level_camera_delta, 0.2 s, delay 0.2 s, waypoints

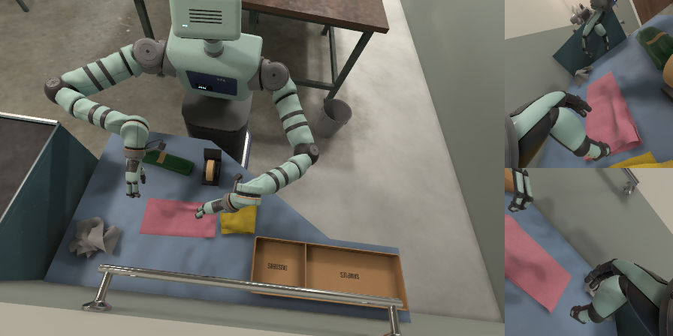R -300 775 277, -3 97 -26, -11 -26 -96, 44, tips 12 11 104, 18 68 105, 3 67 105. L -56 800 210, -14 99 4, 94 12 32, 59, tips 13 -4 104, 18 -76 105, 3 -75 105. Base. Camera 875, 10 90 43, 99 -11 0

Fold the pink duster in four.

R500500500500500500499t500500500i500500500m500500500 L495516489495527496499t500500500i500501500m500501500 B500500500
